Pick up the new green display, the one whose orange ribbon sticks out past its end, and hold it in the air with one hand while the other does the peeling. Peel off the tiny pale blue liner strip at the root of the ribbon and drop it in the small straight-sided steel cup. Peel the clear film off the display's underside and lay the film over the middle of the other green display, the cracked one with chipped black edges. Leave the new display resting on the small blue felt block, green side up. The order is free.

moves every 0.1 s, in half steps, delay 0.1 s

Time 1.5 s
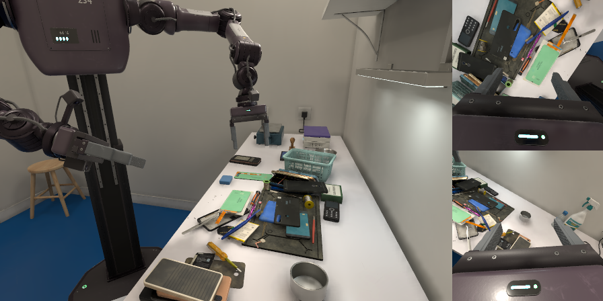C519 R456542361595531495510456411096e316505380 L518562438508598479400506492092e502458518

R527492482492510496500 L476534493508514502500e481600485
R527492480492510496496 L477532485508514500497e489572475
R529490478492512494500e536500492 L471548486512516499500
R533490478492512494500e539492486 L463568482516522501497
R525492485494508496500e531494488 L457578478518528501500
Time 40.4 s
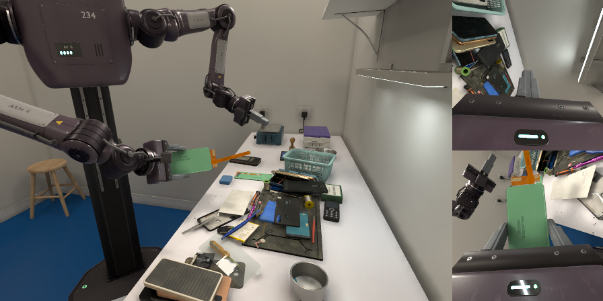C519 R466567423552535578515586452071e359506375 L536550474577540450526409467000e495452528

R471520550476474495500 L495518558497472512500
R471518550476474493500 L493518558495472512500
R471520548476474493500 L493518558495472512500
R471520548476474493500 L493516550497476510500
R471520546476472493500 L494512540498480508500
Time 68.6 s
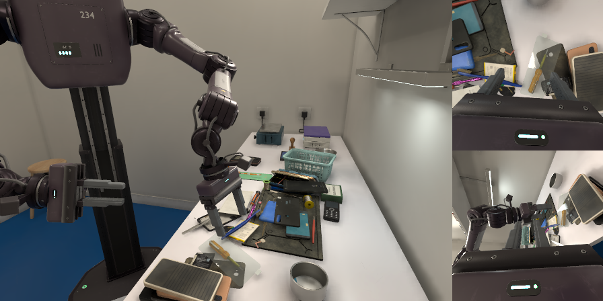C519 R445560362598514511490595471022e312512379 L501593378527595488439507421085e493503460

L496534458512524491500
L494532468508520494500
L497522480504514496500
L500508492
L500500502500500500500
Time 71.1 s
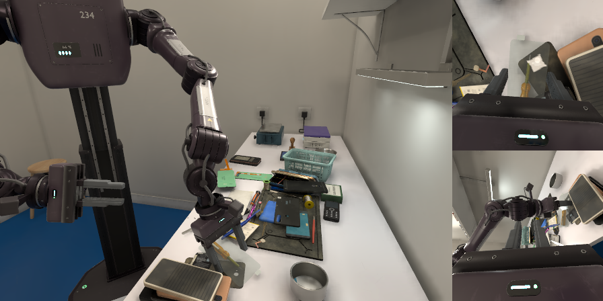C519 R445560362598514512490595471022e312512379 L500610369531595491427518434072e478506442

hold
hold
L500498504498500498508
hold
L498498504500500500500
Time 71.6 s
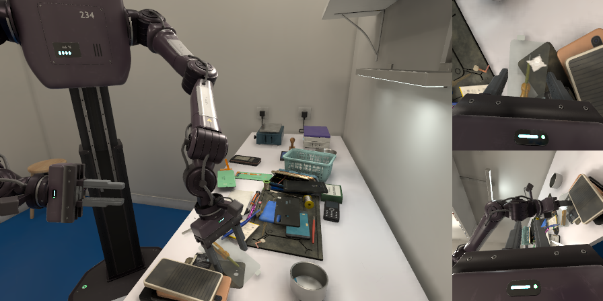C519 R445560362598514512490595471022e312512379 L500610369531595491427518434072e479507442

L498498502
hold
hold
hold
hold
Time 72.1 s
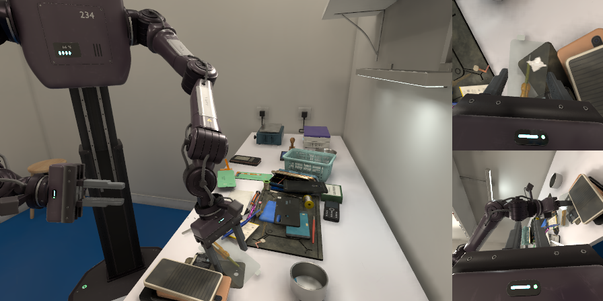C519 R445560362598514512490595471022e312512379 L500610368531595491427518434072e478507442

hold
L500496504
L500496506
hold
L498498504
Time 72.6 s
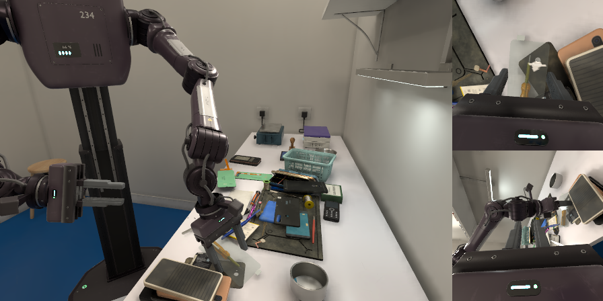C519 R445560362598514512490595471022e312512379 L500610369531595491427518434072e479506442

hold
hold
L498484504498500500500
L496472504494502500500
L496466504490502501500
L496466506486502501500
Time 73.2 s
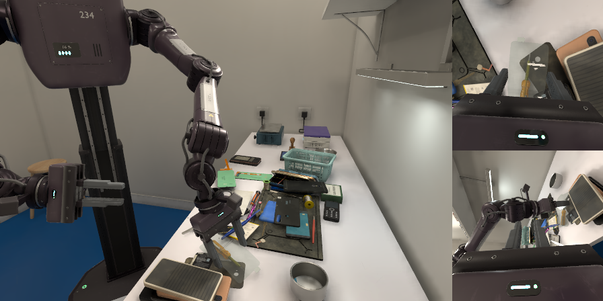C519 R445560362598514512490595471022e312512379 L499606369531594488426516435072e482506445

L496468508482502499500
L494470508482504499500
L494472506482504501500
L494472504482504501500
L494472506484504499500
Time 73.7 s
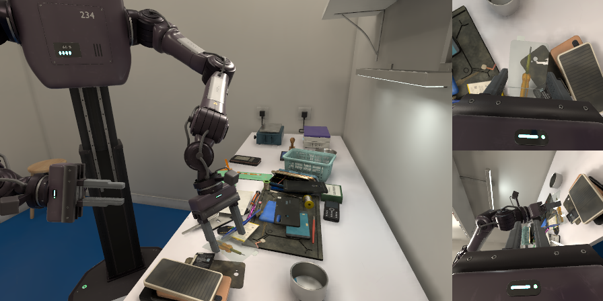C519 R445560362598514512490595471022e312512379 L499598370530591472424505435072e492503458

L494474506486504499500
L496484504492502500500
hold
hold
hold
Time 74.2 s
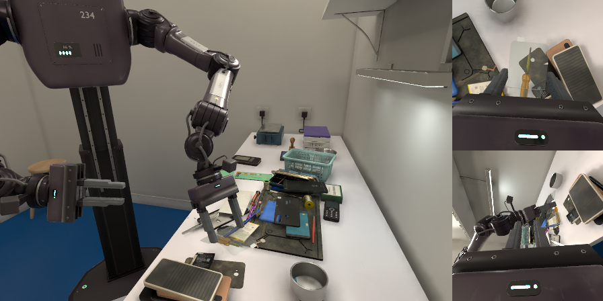C519 R445560362598514512490595471022e312512379 L498594371530588464423500436072e497501465

hold
hold
L498486502490506497500
L496474502482510495500
L496468504480512495500
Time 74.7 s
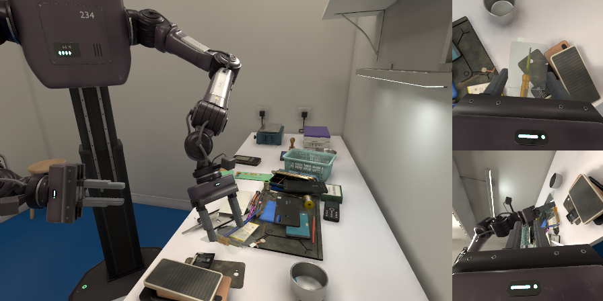C519 R445560362598514512490595471022e312512379 L498592371530586459421498439072e497501467

L494464504478514493500
L494462504475516491500
L494464504476516493500
L494466502476516493500
L494468502474516493500
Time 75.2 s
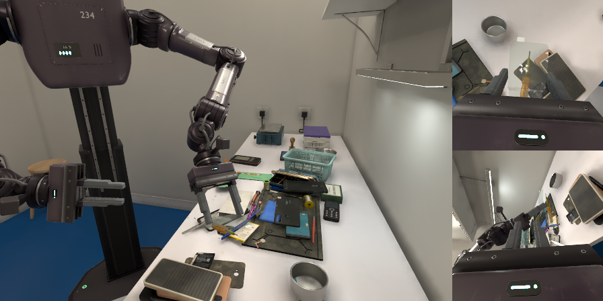C519 R445560362598514512490595471022e312512379 L496582372528573438413491451072e503495479

L494470504474514493500
L494472504476514493500
L494474502475516491500
L492476502475516491500
L492478504474514493500
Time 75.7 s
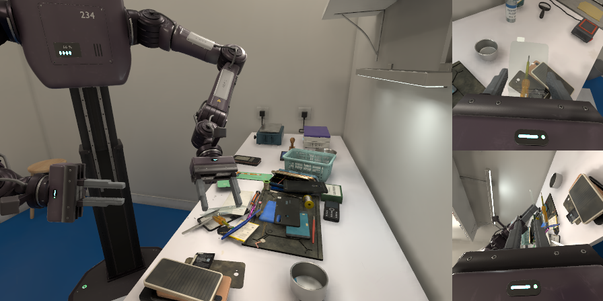C519 R445560362598514512490595471022e312512379 L495575372521555419406488467072e504493488

L492480506474514493500
L492480506475516491500
L492478506476516493500
L492478506476514493500
L492480506476514493508
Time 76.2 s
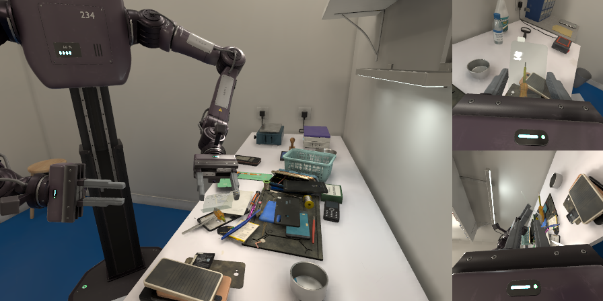C519 R445560362598514512490595471022e312512379 L494569374511533406402488484070e503495491

L492478504476516493500
L490478507476516493500
L490478507475514491500
L490478509475514491500e493518484
L490478509476514493497
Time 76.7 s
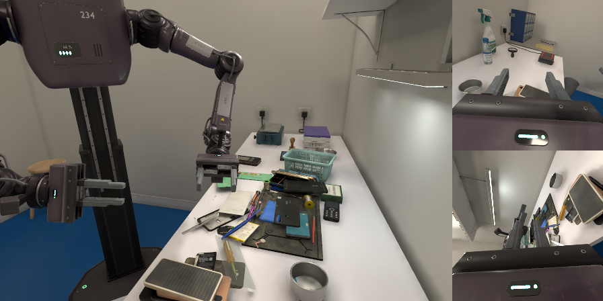C519 R445560362598514512490595471022e312512379 L492564375499510400400494500068e501499491

L494486504484510497500
L496496502
hold
hold
L500500498506498500500
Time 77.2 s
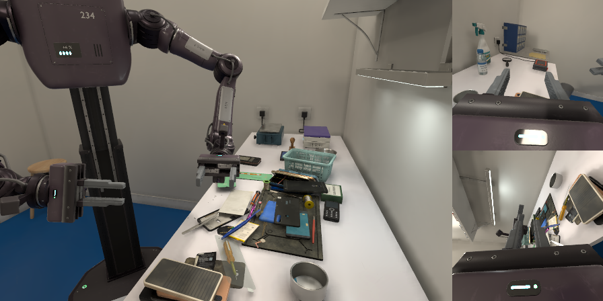C519 R445560362598514512490595471022e312512379 L491562376493500400400496507065e500501490

L504502494516498501503
L508502492526496501500
L507504490532496502504
R504498508494500502500 L507506490534494502500
R513496515484500509504 L508506492534494502505
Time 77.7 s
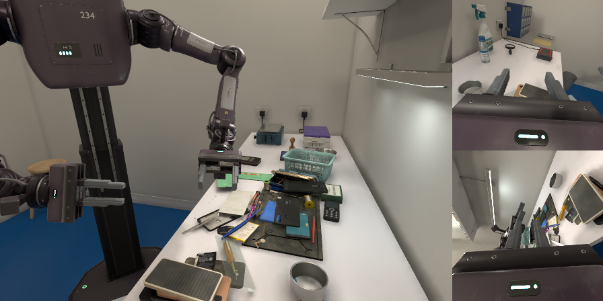C519 R445560362598514511490595470022e312512379 L493563374496521402400494502069e503494492

R521496523477502513500 L508506492534496502500
R528496526473502516507 L508504492534496502500
R530494530471502518500 L508504492536494500500
R530494530469502518500 L508504492536494500504
R528496528469502518500 L508504492536494502500
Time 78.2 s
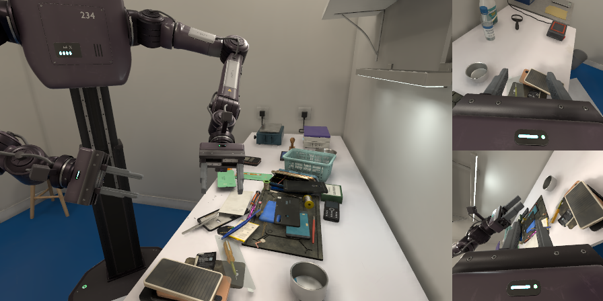C519 R452559369595530505477583449029e315510376 L496565371501551414400493495075e506486492

R530494528469502518505 L508504492534496502500
R530496528469502518500 L508504494534496502500
R532496526469502518500 L508504496536494502504
R533498524469502518500 L506502496536494502500
R537498522469504518505 L506502496536494500500
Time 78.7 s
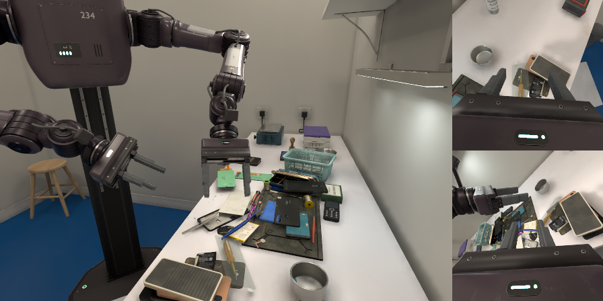C519 R462558376589545492463559428034e324510373 L498567369503576436401494487079e507482483

R539502520469504518500 L508502496536496500500e492484424
R541504518469502518500 L508502496536496502504
R543506516469502518500 L506502496534494502500
R545506513469502516504 L504500498534494502500
R543506516471502516500 L504498498530496500500
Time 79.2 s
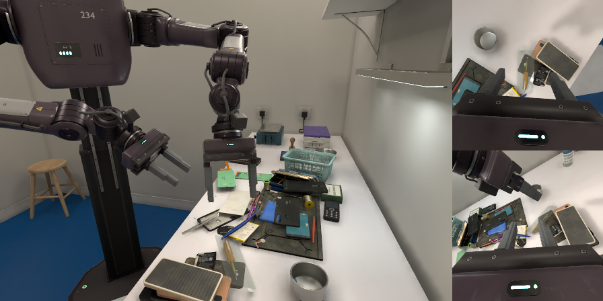C519 R474559381580555474454528416043e342511373 L501568367504593464402497481083e505478464

R543504516471502518500 L502498498522496501500
R537502514473502516500 L500498502514498499500
R527500510479502511500
R514500507488502507500 L496496502
hold
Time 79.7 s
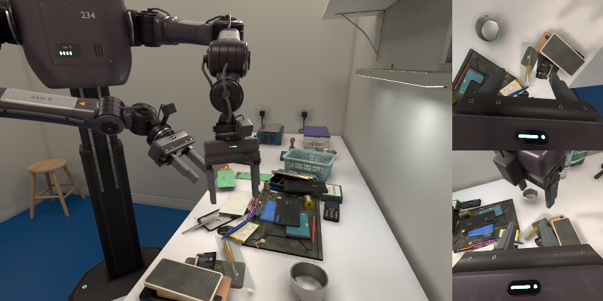C519 R485561384571557460450501413043e361508377 L502568366505597478402500479083e500476453

hold
hold
hold
hold
R498500502 L498500502
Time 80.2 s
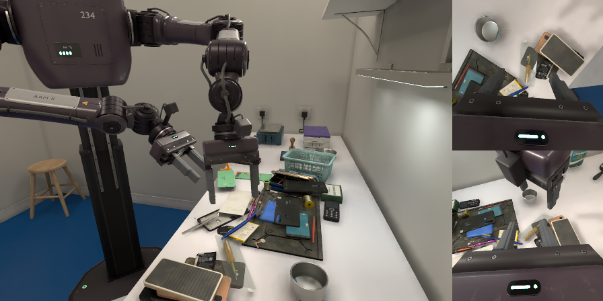C519 R485561384571557459450500413043e362508377 L502567366505597478402500479083e500476452

R496508502e502510500 L498508502e498512494
R496522502e502524500 L496522502e498526494
R498536500e502538500 L496536502e498538494
R498546500e502544502 L498546500e496546492
R498554500e502546504 L498554500e494552492
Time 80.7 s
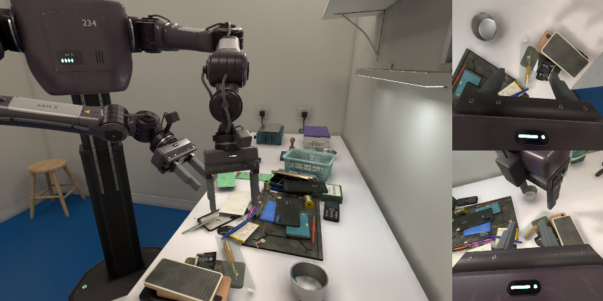C519 R485567384571557459450500413043e362513377 L502574366505597478402500479083e500481452

R498548502e502544504 L498546502e496548494
R496538502e500542502 L496538502e498542494
R496534502e500540500 L496534502e498540494
R496536500e502540500 L496538502e498542494
R498540500e502542502 L498540502e496544494
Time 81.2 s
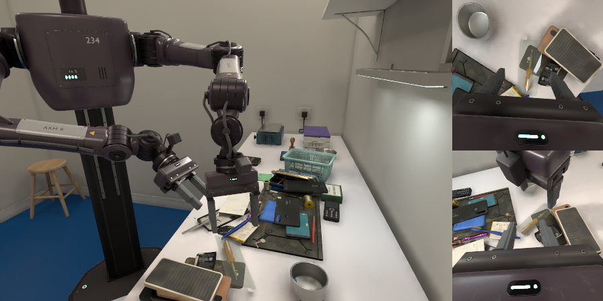C519 R485580384571557459450500413043e363525378 L502587366505597478402500479083e500494452

R498538500e500542502 L498538500e496542494
R498536500e500542502 L498536500e496542494
R498532500e500540500 L498530502e498540496
R498520500e500534498 L496520502e500530498
hold
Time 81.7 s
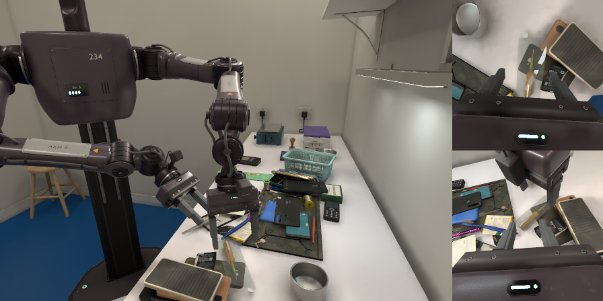C519 R485591384571557459450500413043e363536378 L502597366505597478402500479083e500505452

R496498502
hold
hold
L498500502
L500504500
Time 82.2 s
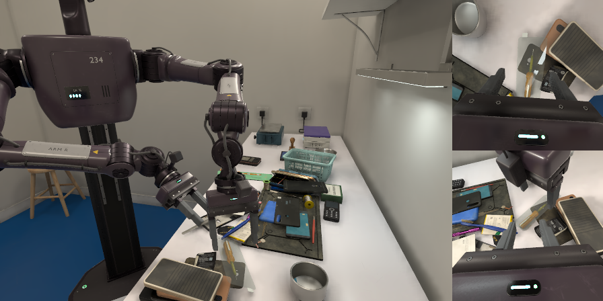C519 R485591384571557459450500413043e362538377 L502597366505597478402500479083e500506452

L500522498
L502534496500498500500
L504532498500492500500
L506524500500488500500
L510510505500484500500
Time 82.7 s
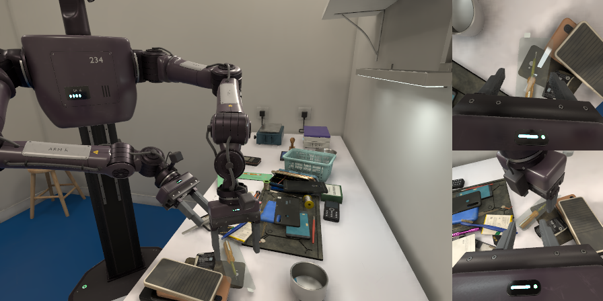C519 R485591384571557459450500413043e362538377 L503604365505598479403500475083e498509450

L512500507498478500500
L513498509498476498500
L511498509500478498500
L509498510500478500500
L507498510500478500500
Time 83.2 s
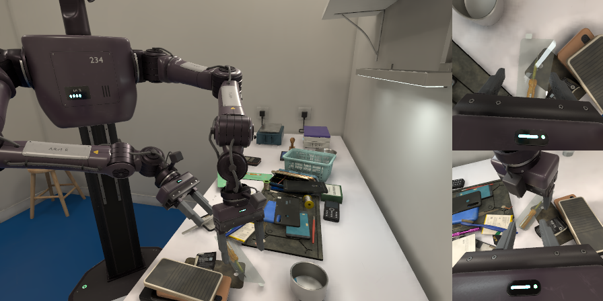C519 R485591384571557459450500413043e362538377 L507605367510597479410500456083e499511451

L507498510500478500500
L505498510500478500500
L505498510500478500500
L503498510500480500500
L503498510500480500500
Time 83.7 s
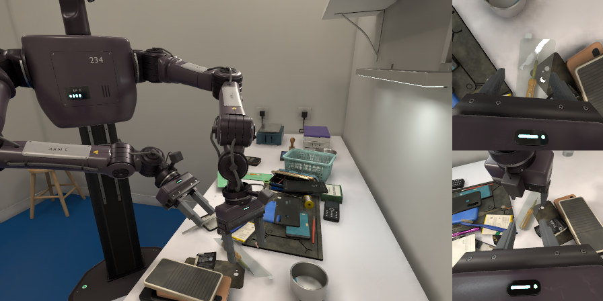C519 R485591384571557459450500413043e362538377 L509605369514597482422499438083e499512452

L502498508500482500500
L502498508500482500500
L500494506500484500500
L494484498
L487472491
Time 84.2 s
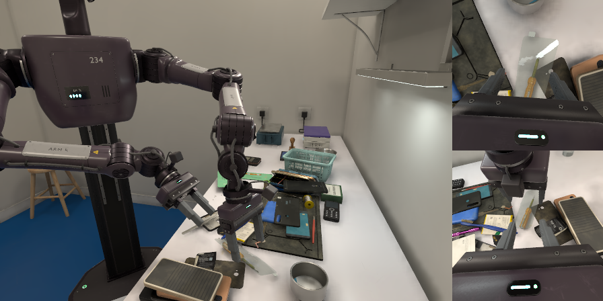C519 R485591384571557459450500413043e362538377 L510605371516597484433499426083e499513452

L485462489
L490464493
L494478496
hold
hold
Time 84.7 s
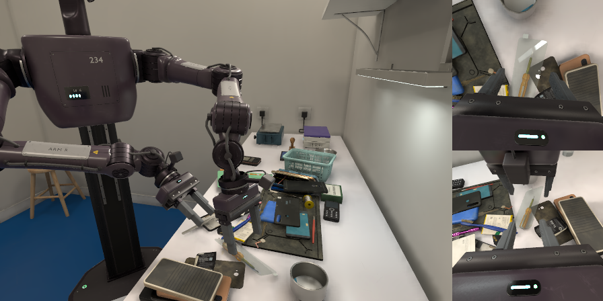C519 R485591384571557459450500413043e362538377 L508598369516597484433499426083e499510451

hold
hold
L496498502
L494498500
hold
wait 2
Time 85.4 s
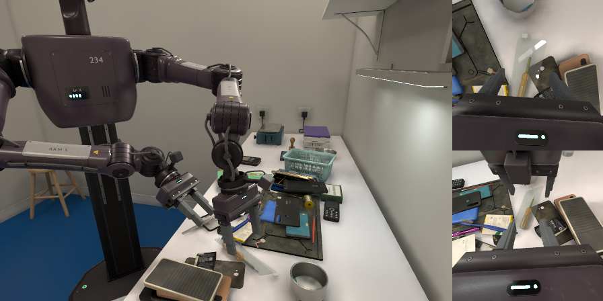C519 R485591384571557459450500413043e362538377 L508598369516597484433499426083e499510451

R518508497 L498498502
R540520492500502500500
R550526491500504500500
R550526491500506500500
R538526492500506500500
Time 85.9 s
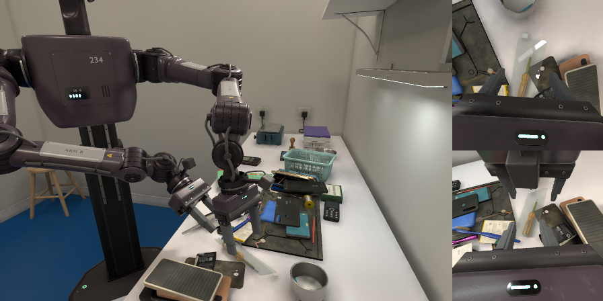C519 R494596382570558458448500414043e369539382 L508598369516597484433499426083e499510451

R524526493500504498500
R510524493500504498500
R498518496
R494514498
R492512494
